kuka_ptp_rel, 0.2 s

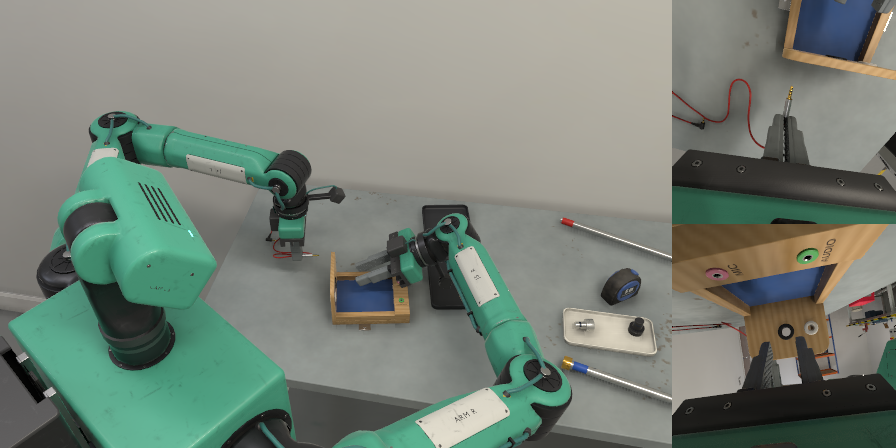R joints 72 14 -82 71 -45 78 -87, 544 101 86, -62 64 -46, -72 -69 -1, 28. L joints 89 54 -90 122 -91 90 -158, 482 229 102, 0 1 -100, -72 -70 0, 3. Torso joints 560. Base. Camera -95 -530 1047, 50 54 -68, 71 -71 -5

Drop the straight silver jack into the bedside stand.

L: GRIP(0.5)
